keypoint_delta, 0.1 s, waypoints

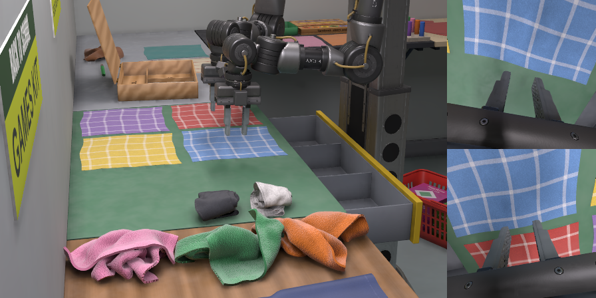R -16 560 1892, -5 100 -1, -98 -5 -19, 33. L 25 560 1676, -5 100 -1, 98 5 19, 33. Base. Camera 1437, 0 34 94, 100 1 0

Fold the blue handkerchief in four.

R503511501 L500511506500501501500501499
